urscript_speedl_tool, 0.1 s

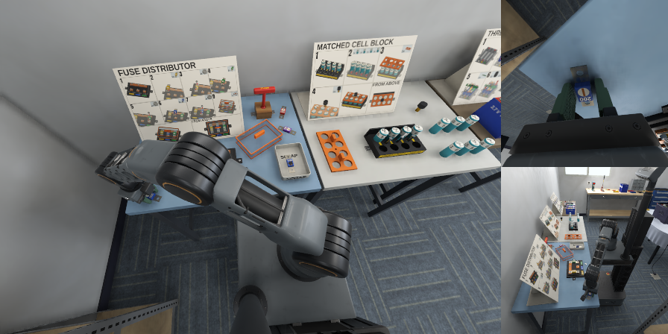R -364 635 252, 1 100 -1, 29 0 96, 34. Base. Head -4 60. Camera 649, 0 87 50, 100 0 0

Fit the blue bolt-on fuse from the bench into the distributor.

speedl(in_tool([-0.009, -0.001, 0.000, -0.03, 0.01, 0.00]), a=5)
rq_move(255)
set_base([0.000, 0.000, 0.00])
set_head([0.00, 0.00])
